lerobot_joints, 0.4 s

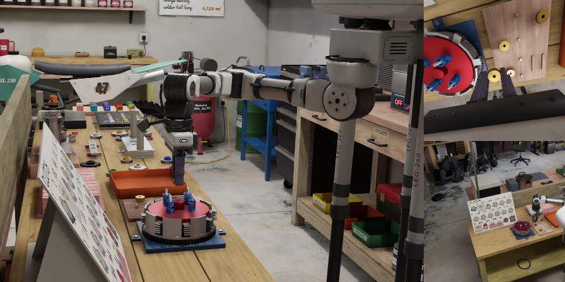R joints 68 90 -85 115 92 -94 -122, 677 -81 104, 0 1 -100, -19 -98 -1, 23. Torso joints 674. Base. Camera 1221 1221 511, -43 -88 -22, -90 43 2
{"j1.pos": 68.3, "j2.pos": 90.2, "j3.pos": -85.1, "j4.pos": 115.2, "j5.pos": 92.5, "j6.pos": -94.0, "j7.pos": -122.1, "grip.pos": 21, "t1.pos": 673.6, "forward.pos": 0.0, "left.pos": 0.0, "turn_left.pos": 0.0}

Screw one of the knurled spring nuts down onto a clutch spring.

{"j1.pos": 58.8, "j2.pos": 92.7, "j3.pos": -83.4, "j4.pos": 110.0, "j5.pos": 95.0, "j6.pos": -95.1, "j7.pos": -135.3, "grip.pos": 0, "t1.pos": 673.2, "forward.pos": -0.2, "left.pos": -0.1, "turn_left.pos": 0.0}
